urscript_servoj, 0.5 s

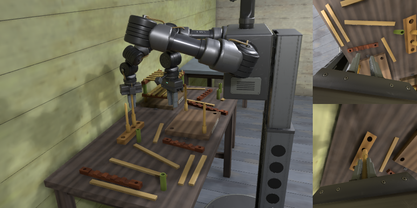R joints 99 -12 -124 52 -65 28 35, 618 -6 161, 1 0 -100, -84 -54 0, 12. L joints 111 20 -104 138 -71 9 75, 359 140 241, -1 1 -100, 74 -68 -1, 28. Torso joints 764. Base. Camera 90 1308 715, 27 -89 -37, -96 -26 -6
servoj([1.7278, -0.2046, -2.1720, 0.9126, -1.1374, 0.4932, 0.6059]) # right
rq_move(227) # right
servoj([1.9457, 0.3408, -1.8111, 2.4104, -1.2360, 0.1648, 1.3094]) # left
rq_move(190) # left
set_torso([0.764])
set_base([0.000, 0.000, 0.0000])

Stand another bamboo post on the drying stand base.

servoj([1.7858, 0.0672, -1.9906, 1.5371, -1.1770, 0.2255, 0.8937]) # right
rq_move(255) # right
servoj([1.9467, 0.3431, -1.8107, 2.4120, -1.2359, 0.1651, 1.3089]) # left
set_base([0.000, 0.000, -0.0001])
